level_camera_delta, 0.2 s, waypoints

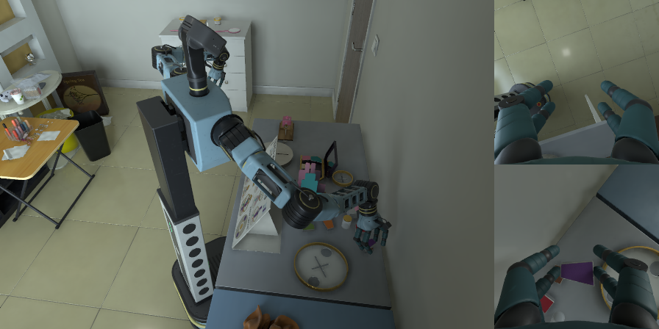R 415 1032 716, 20 91 -35, -87 0 -50, 47, tips 19 -31 131, 19 31 131, -19 33 131, -19 -32 131. L -216 903 1664, -29 94 15, 47 1 88, 67, tips 19 42 131, 19 -42 131, -19 -41 131, -19 42 131. Base. Camera 1926, -2 66 75, 100 3 0

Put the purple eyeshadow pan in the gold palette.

R492484550500478500501t500500500i500500500m500495499r500503500 L500500500500500500499t500500500i500500500m500500500r500500500 B500500500
